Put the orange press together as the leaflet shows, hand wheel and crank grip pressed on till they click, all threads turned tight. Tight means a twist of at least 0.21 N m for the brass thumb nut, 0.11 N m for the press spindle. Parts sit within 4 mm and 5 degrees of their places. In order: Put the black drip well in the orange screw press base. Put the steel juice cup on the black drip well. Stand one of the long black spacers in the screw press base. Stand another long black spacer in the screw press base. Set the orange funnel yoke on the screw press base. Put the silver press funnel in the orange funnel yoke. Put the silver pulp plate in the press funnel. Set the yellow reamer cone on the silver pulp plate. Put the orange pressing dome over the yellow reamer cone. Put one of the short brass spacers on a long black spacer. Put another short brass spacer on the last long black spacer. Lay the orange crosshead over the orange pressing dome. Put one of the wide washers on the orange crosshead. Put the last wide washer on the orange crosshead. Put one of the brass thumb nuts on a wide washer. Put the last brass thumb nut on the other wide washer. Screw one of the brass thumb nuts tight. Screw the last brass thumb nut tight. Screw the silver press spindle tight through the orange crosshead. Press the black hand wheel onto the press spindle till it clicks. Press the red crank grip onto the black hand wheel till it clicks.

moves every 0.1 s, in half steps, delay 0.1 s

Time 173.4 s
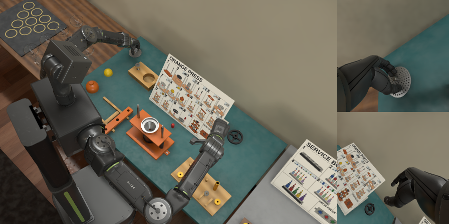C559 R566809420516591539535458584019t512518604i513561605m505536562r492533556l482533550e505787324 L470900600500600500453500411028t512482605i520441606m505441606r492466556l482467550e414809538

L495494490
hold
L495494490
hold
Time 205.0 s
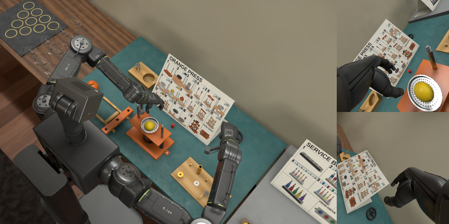C559 R572810417506591542513458590019t512518604i513561605m505536562r492533556l482533550e535786305 L501847467499600499409499458049t513492605i520430606m506430605r492467553l482467549e416782494

L440502622r500500502l500500501
L415526614e413512512
Re526516540 L398542603502500500500
L388548594
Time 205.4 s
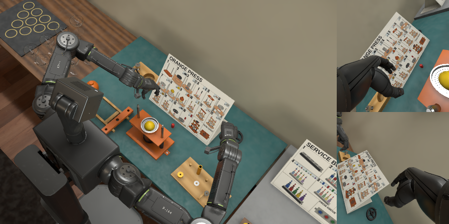C559 R572810417506591542513458590019t512518604i513561605m505536562r492533556l482533550e535786305 L494846486499600499409499458049t513492605i520430606m506430605r492467555l482467550e402780497

L381550585
L374554577
L370552571
L367552566
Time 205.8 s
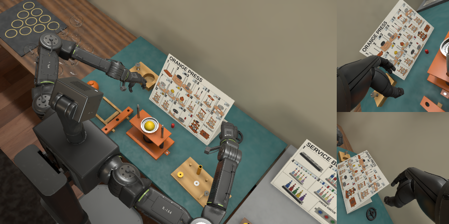C559 R572810417506591542513458590019t512518604i513561605m505536562r492533556l482533550e535785305 L476853499500600500409500458049t513492605i520430606m506430605r492467555l482467550e383783496

L365550564
L365550562
L367550562
L367552562
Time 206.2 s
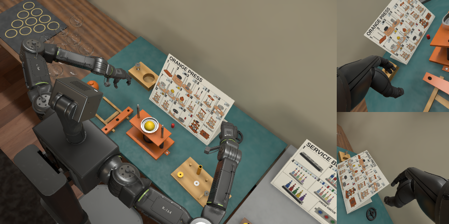C559 R571810417506591542513458590019t512518604i513561605m505536562r492533556l482533550e535785305 L457860510500600500409499458049t513492605i520430606m506430605r492467555l482467550e365786491

L369552561
L367552562
L367552562
L369552561
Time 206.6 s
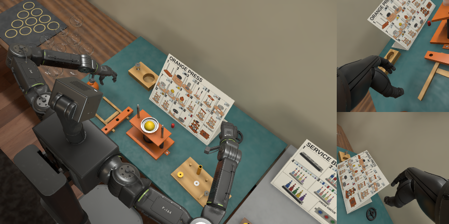C559 R571810417506591542513458590019t512518604i513561605m505536562r492533556l482533550e535786305 L437868519500600499409499458049t513492605i520430606m506430605r492467555l482467550e352788484

L373550561502500498500
L381548558
L404550546
L434548532
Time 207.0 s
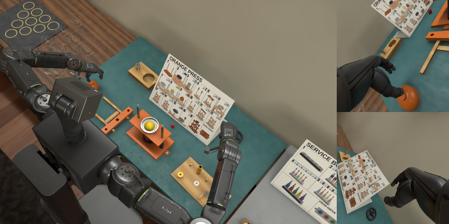C559 R571810417506591542513458590019t512518604i513561605m505536562r492533556l482533550e535786305 L418876529500600499409500458049t513492605i520430606m506430605r492467555l482467550e346789480

L463538515
L482522506502500502500
L492510499
hold
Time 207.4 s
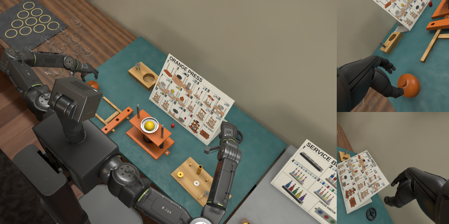C559 R571810418506591541513458590019t512518604i513561605m505536562r492533556l482533550e535786306 L412881533500600500409500458049t513492605i520430606m506430605r492467555l482467550e346790480

hold
hold
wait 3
L501498494
hold
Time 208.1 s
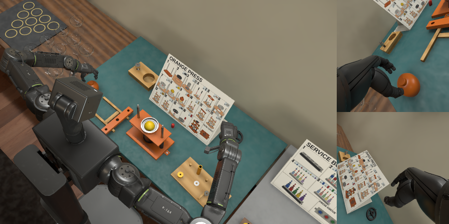C559 R571810417506591541513458590019t512518604i513561605m505536562r492533556l482533550e535786306 L412882533500600500409500458049t513492605i520430606m506430605r492467555l482467550e346790480

hold
hold
hold
L500510496t500497500i500502500m500503500
L500522496t500495500i500504500m500505500
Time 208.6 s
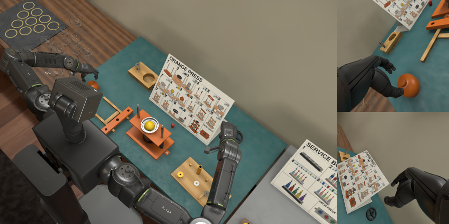C559 R571810417506591541513458590019t512518604i513561605m505536562r492533556l482533550e535786306 L412881532500600500409500458049t513492605i520430606m506430605r492467555l482467550e346790480

L502534498i500504500
L502540498t500499500i500501500m500501500
L500540498t500494499i499503499m500503499r500499499l501500499
L498538496t500499500i500501500m500501500r500499500l501500500
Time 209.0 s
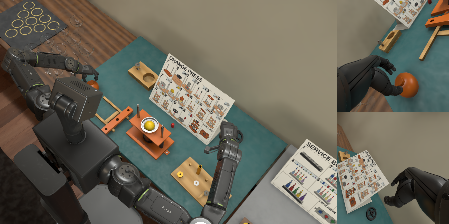C559 R571810417506591541513458590019t512518604i513561605m505536562r492533556l482533550e535786306 L413885533500600500409500458041t513487605i520433606m506435606r492467555l482467550e349792482

L498526496t500495499i500503499m500504499
Lt499501500i500501500m500499500r500500501l500500501
Lm500499500
hold
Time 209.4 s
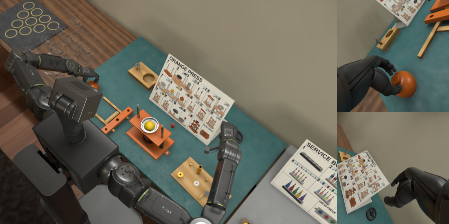C559 R571810417506591541513458590019t512518604i513561605m505536562r492533556l482533550e535786305 L413890532500600500409500458035t513484604i520436605m505437605r492466555l482467550e351794483

hold
Lt500498500i500502500m500502500
Lt500495500i500504500m500505500
Li500504500
Lt500496500i500504500m500505500
Lt500496500i500504500m500505500
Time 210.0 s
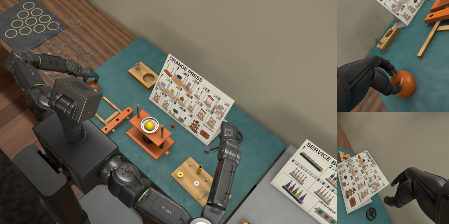C559 R571810417506591541513458590019t512518604i513561605m505536562r492533556l482533550e535786305 L413890532500600500409500458030t513482604i520439605m506440605r492466556l482467550e351794483

Li500504500m500505500
Lt500496500i500504500m500505500
Lt500501500i500504500m500505500
Li500504500m500505500
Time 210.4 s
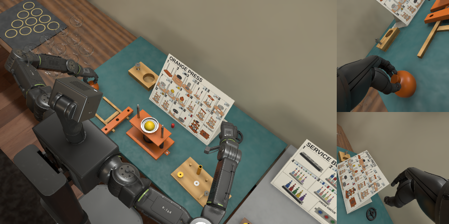C559 R571810417506591541513458590019t512518604i513561605m505536562r492533556l482533550e535786305 L413890532500600500409500458022t513479604i520444605m506445605r492466556l482467550e351794483

Li500504500m500499500
Li500504500
R498500496 Li500505500m500498500
Lt500498500i500501500m500502500
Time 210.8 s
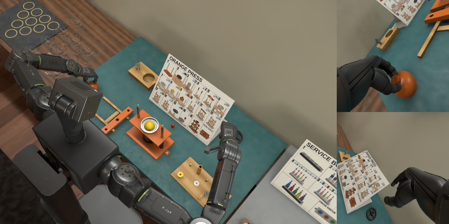C559 R571810417506591541513458590019t512518604i513561605m505536562r492533556l482533550e535786305 L413890533500600500409500458021t513481604i520448605m506446605r492466556l482467550e351794483

Lt501492499i499502499m500505499r500500499l500500499
Lt501490498i499502498m500505498r500500497l500500498
Li499503498
Lt501490498i499505499m499504498l501500498
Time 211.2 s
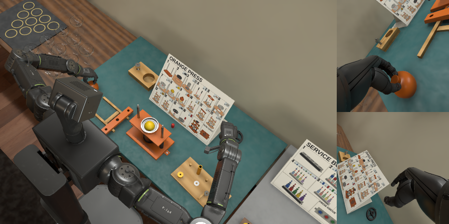C559 R571810417506591541513458590019t512518604i513561605m505536562r492533556l482533550e535786306 L413890532500600500409500458018t513479604i520449605m506448605r492466554l482467549e351794483

Lt501489498i499506499m499505498r500500498l501500498
Lt501489497i499506498m499506498r500500498
Lt500487497i499508498m500507498r500500498l500500498
Lr500500498l500500498
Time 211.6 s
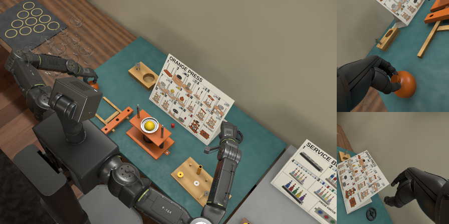C559 R571810417506591541513458590019t512518604i513561605m505536562r492533556l482533550e535786306 L413890532500600500409500458017t513478604i520449605m505448605r492466552l483467547e351794483

Lr500500498
hold
L498498496r500499498l500499498
L498482496
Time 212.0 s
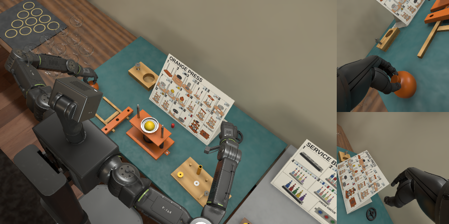C559 R571810417506591541513458590019t512518604i513561605m505536562r492533556l482533550e535786306 L413890533500600500409500458017t513478605i520450606m505448605r492466549l482467545e351794483

L502460496
L520438498498504500500
L546420498498508500500r499499499l500499499e530480524
L578414497498514500500t501485496i499507497m500507497e551476538
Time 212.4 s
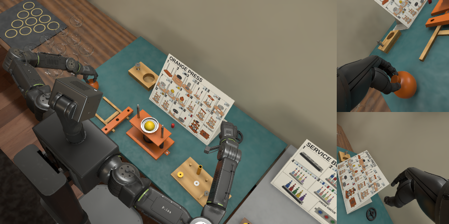C559 R571810418506591541513458590019t512518604i513561605m505536562r492533556l482533550e535786306 L414884533500600500409500459017t512478605i520450606m505448605r492465548l482466543e349792482

L602412497500516500500t502483495i499508497m500508496e568480544
L618416492500518502500t502481494i498509496m499509496r500499499e583486551
L623420481500516502500m499509496
L625428463500516502500r500499500
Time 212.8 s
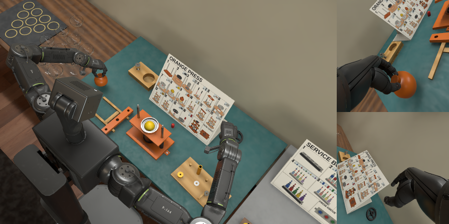C559 R571810418506591541513458590019t512518604i513561605m505536562r492533556l482533550e535785306 L430872533500600499406500467016t512478604i520450605m505448605r491464547l482465543e352788485

L626436449500512500500i499509497
L623446431500510500500
Re525516538 L619454417e604478543
L617460408500506500500e610474541
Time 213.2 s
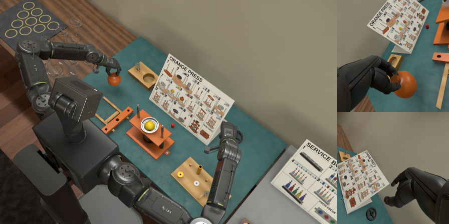C559 R571810418506591541513458590019t512518604i513561605m505536562r492533556l482533550e535785305 L449862526499600499404499473016t512478604i520450605m505448605r492464547l482465542e361785489

L614462402
L610462400500504500500
L608460398498504500500
L606456397
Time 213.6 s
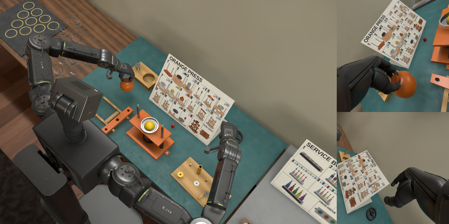C559 R571810417506591541513458590019t512518604i513561605m505536562r492533556l482533550e535785305 L467856513499600499403499476016t512478604i520450605m505448605r492464547l482465542e372781494

L604452397500504500500e624476517
L600448397e627472511
L597444395500504500500
L595440395
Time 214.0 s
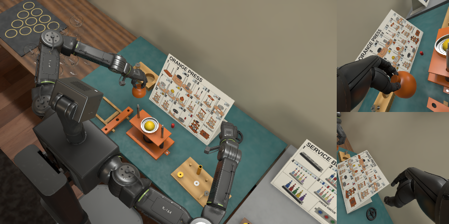C559 R571810417506591541513458590019t512518604i513561605m505536562r492533556l482533550e535786305 L484849498499600499403499477016t512478604i520450605m505448605r492464547l482465542e385778496

L593440394500504500500
L587442390500506500500
L576448383500508500500e621478482
L545468374498514498500e599484481
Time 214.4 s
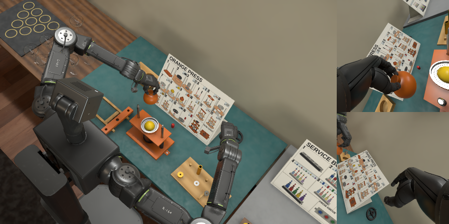C559 R572810417506591541513458590019t512518604i513561605m505536562r492533556l482533550e535786305 L498840483499600499402499479016t512478604i520450605m505448605r492464547l482465542e401773496

L511492367498520498500
L475520368498524500500
L454542382500524500500
L456556411500520500500
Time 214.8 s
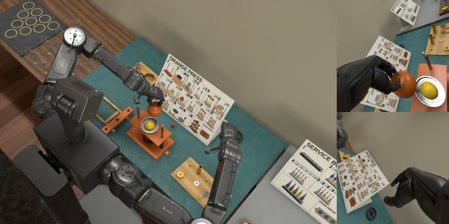C559 R572810417506591542513458590019t512518604i513561605m505536562r492533556l482533550e535785305 L501838463499600499401499489016t512478604i520450605m505448605r492464547l482465542e411770494

L467560443
L479546470498508502500
hold
L491514493
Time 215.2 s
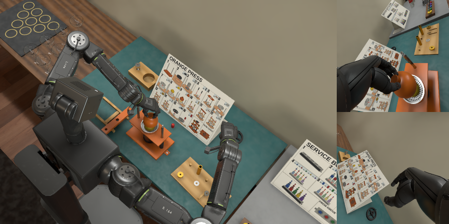C559 R572810417506591542513458590019t512518604i513561605m505536562r492533556l482533550e535785305 L497846455499600499400499496016t512478604i520450605m505448605r492464547l482465542e413776494

hold
hold
hold
hold
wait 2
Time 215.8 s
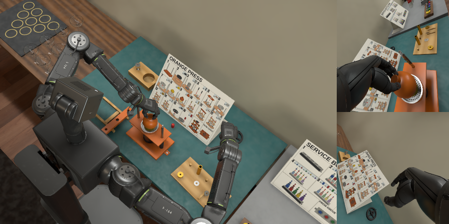C559 R572810417506591542513458590019t512518604i513561605m505536562r492533556l482533550e535785305 L497847454499600499400499496016t512478604i520450605m505448605r492464547l482465542e413777494

L492504497
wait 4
L494510497500498502500
L492518497
L492524497
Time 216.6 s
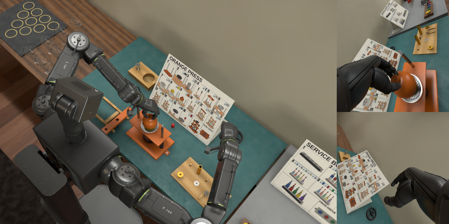C559 R572810417506591542513458590019t512518604i513561605m505536562r492533556l482533550e535785305 L497847454499600499400499496016t512478604i520450605m505448605r492464547l482465542e413777495

L492526497e516514497
L494526497e516514497
L494526497e516516497
L494524497e516514497
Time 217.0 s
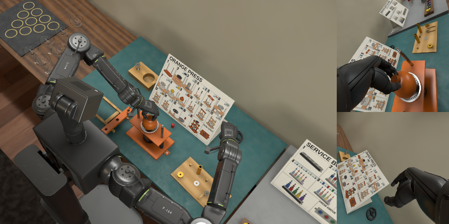C559 R572810417506591542513458590019t512518604i513561605m505536562r492533556l482533550e535785305 L496850454498600499400498496016t512478604i520450605m505448605r492464547l482465542e414779495

Re521518538 L494524499502500500500
L494524499
L494526497
L496524496
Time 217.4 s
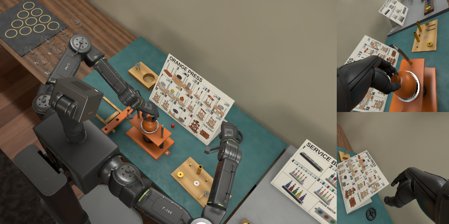C559 R572810417506591542513458590019t512518604i513561605m505536562r492533556l482533550e535785305 L496854455498600499400498495016t512478604i520450605m505448605r492464547l482465542e414781495

L496524496
hold
L494512497
Li498510496
